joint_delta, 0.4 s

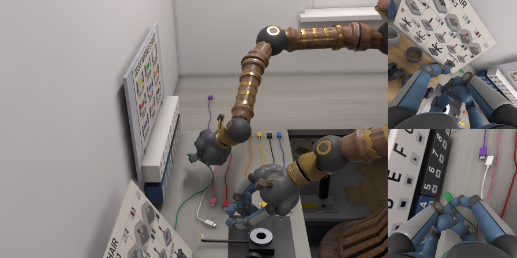R joints -7 95 -117 79 62 -92 -51, 777 91 69, 58 -45 -68, -54 42 -73, 0, tips 0 22 141, 11 0 176, 0 -23 107, -11 0 175. L joints 106 118 -106 128 51 -20 -116, 598 603 242, 77 7 -63, 63 5 78, 0, tips 0 -22 142, 20 0 178, 0 24 106, -20 0 178. Torso joints 186. Base. Camera 508 1443 962, 17 -85 -49, -98 -17 -6

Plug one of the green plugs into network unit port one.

R476512490527460559449500t500513479i480500486m500498507r519500487 L499495499500496496500500t500488479i500500500m500502507r500500499 T503 B500500500
